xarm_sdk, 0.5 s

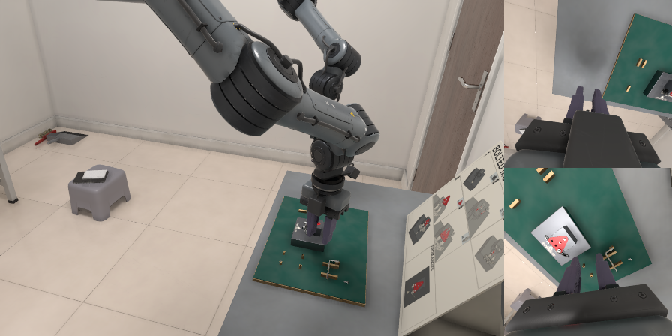R 394 -87 72, 0 0 -100, 90 -44 0, 30. L 362 202 122, 0 0 -100, 0 -100 0, 20. Base. Camera 380 -804 629, -18 85 -49, 97 22 3
right.set_servo_cartesian([394.4, -86.6, 71.9, -179.8, 0.1, 63.7])
right.set_gripper_position(268)
left.set_servo_cartesian([361.5, 201.8, 122.1, 180.0, -0.1, 0.0])
left.set_gripper_position(178)
base.move(0.0, 0.0, 0.0)

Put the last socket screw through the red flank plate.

right.set_servo_cartesian([425.0, -120.0, 60.1, -180.0, 0.0, 19.7])
left.set_servo_cartesian([361.6, 201.7, 122.3, 180.0, -0.1, 0.0])
